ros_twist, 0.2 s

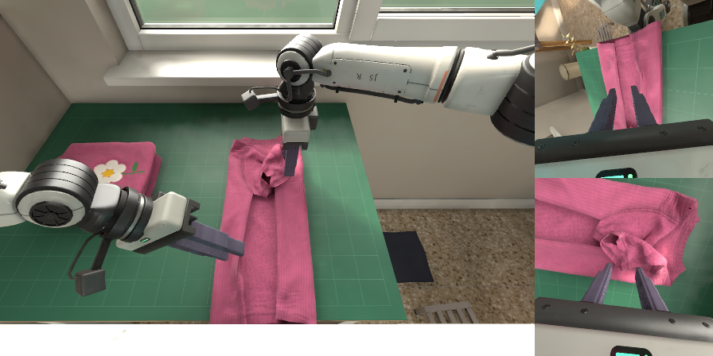R 519 -52 819, 0 0 -100, 100 0 0, 46. L 290 67 855, 0 -64 -77, 0 77 -64, 30. Base. Head 0 55. Camera 142 0 1293, 57 0 -82, 0 -100 0

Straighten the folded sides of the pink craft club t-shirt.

right_twist: {linear: {x: 0.000, y: 0.000, z: -0.023}, angular: {x: 0.00, y: 0.00, z: 0.00}}
right_gripper: {position: 0.046}
left_twist: {linear: {x: 0.000, y: 0.000, z: 0.000}, angular: {x: 0.00, y: 0.00, z: 0.00}}
left_gripper: {position: 0.030}
cmd_vel: {linear: {x: 0.000, y: 0.000}, angular: {z: 0.00}}
head: {pan: 0.00, tilt: 0.00}
